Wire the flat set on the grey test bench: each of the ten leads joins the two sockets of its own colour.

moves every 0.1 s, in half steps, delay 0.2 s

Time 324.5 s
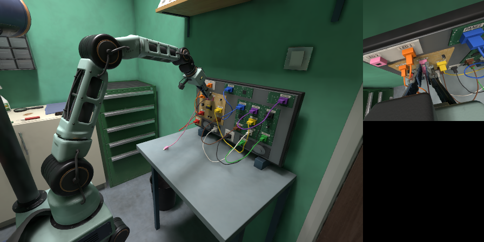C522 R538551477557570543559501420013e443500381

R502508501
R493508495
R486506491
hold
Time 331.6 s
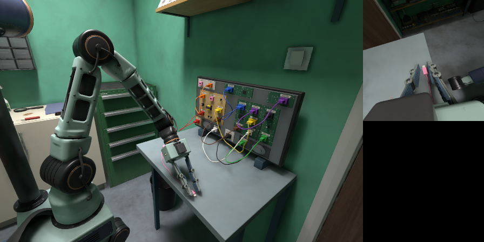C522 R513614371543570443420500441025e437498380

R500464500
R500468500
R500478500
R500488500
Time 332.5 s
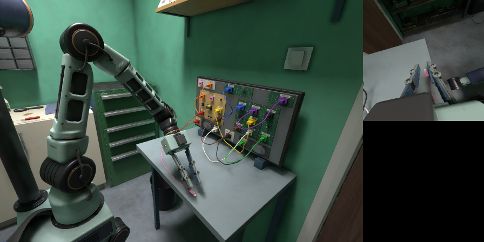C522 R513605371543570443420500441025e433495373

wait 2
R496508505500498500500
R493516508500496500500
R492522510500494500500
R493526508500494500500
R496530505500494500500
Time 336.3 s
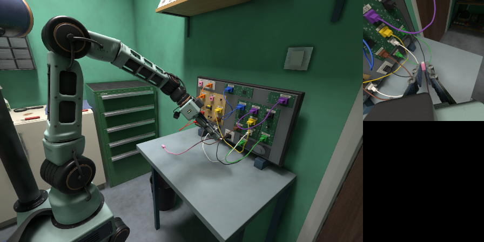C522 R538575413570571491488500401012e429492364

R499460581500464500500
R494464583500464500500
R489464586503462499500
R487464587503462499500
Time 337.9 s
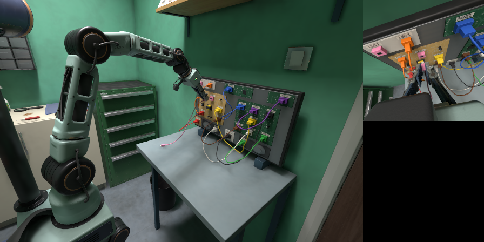C522 R532551472557570542559501419012e436496375

hold
hold
R507500503503498499500
R514498508505498498500
R517500511
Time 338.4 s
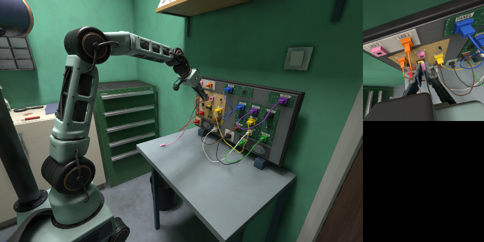C522 R533551472557569543559501419012e436496375

R517500511
R515500510501500498500
R512500509
R506498507
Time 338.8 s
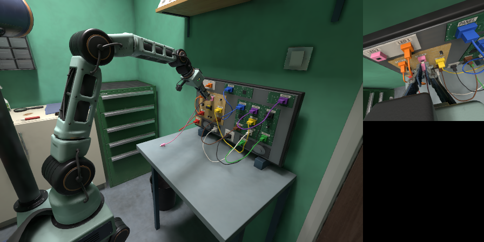C522 R536551474558568544559502420012e438497377

R505498504
hold
hold
R510500508
R515500512
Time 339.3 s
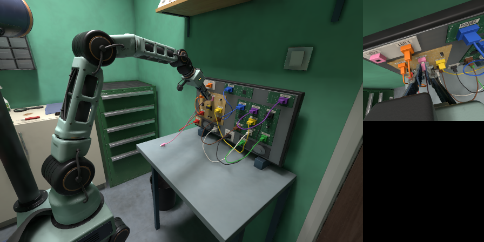C522 R537551475558569544559502420012e439498378

R520500514
R522500517
R518500513
R517500513
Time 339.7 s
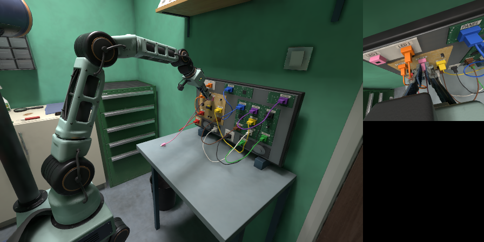C522 R538551476557569544559502420012e441499380

R512500509
R505500504
R502500501
R499500497
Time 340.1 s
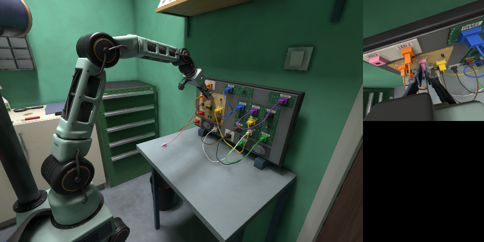C522 R538551476557570544559502420012e440498380

R497500497
hold
hold
R500500500500500500512
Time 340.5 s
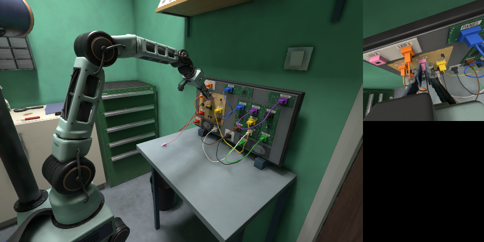C522 R538551476558568545559502420012e439498379

hold
hold
hold
hold
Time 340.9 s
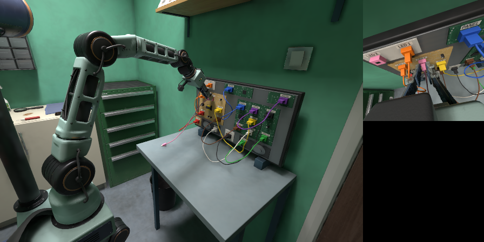C522 R538551476558568545559502420024e439498379

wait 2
R482482485
R463464467
R447446452
R442446450500498500500
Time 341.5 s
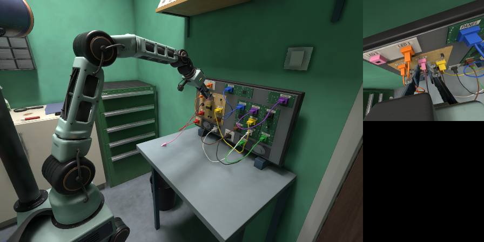C522 R535549474558568545559502420024e436496375

R438458466498494499500
R438480488496488500500
R449502511492478499500
R460514521490470498500
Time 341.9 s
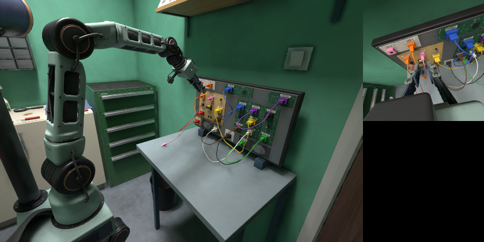C522 R522539465557567547562501422024e427492363

R467522526490464498500
R468522522490464498500
R469522520491464496500
R471522519491464496500
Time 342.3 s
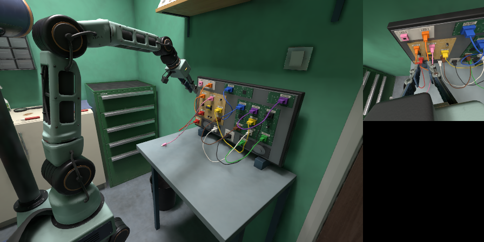C522 R514542469547570554578495438024e427492363

R475522516491466496500
R474524512491466496500
R473526509491464496500
R476526508491464496500
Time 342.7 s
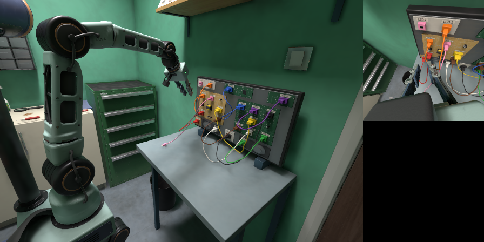C522 R507547473534573559591489461024e429492364

R479526505491464496500
R478528502491464496500
R480528501491464496500
R482528497491464496500
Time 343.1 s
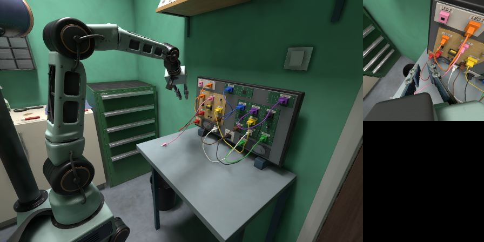C522 R502553475520577561598484488024e432493366

R483528494491464496500
R484530492491464496500
R484530492491464496500
R486530491491466496500
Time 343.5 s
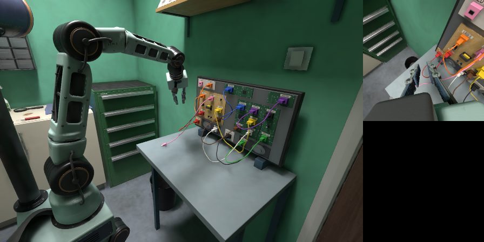C522 R498559474506581559597481516024e436494369

R487528489491466496500
R488528487491464496500
R490528488491464496500
R490530488493466497500
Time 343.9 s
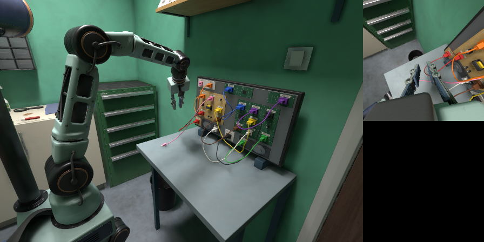C522 R495566472493585552588481542024e441496372

R490530488493466495500
R490528486491466495500
R488530487491464496500
R488530487491464496500
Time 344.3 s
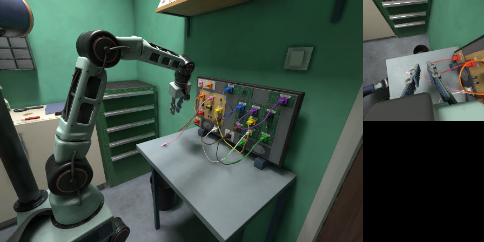C522 R493572469483588544573481565024e445498375

R489530485491466496500
R488530487493466497500
R488534487493464497500
R488534487493464495500
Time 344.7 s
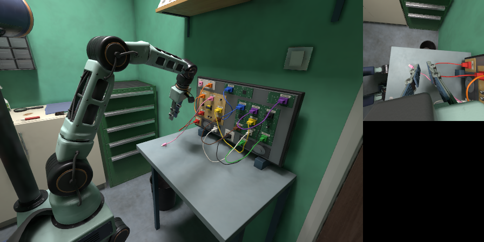C522 R490579465475592531550485585024e450501379

R485532488493464495500
R485534488491464496500
R485538488491466496500
R485540488493464495500
